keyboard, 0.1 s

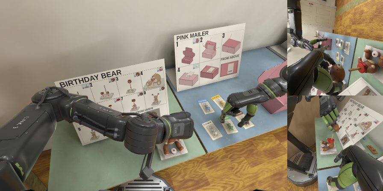R 322 463 223, -11 91 -41, -97 0 26, 28, tips 15 17 125, 15 77 125, 7 43 74, -10 41 66, -21 39 59. L 110 445 208, 7 77 63, -99 0 12, 31, tips 15 -17 124, 15 -79 125, 6 -45 63, -10 -43 56, -22 -42 51. Base. Head 0 53. Camera 627, 0 80 60, 100 0 0

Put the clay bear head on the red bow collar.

L> f5 s1 x15
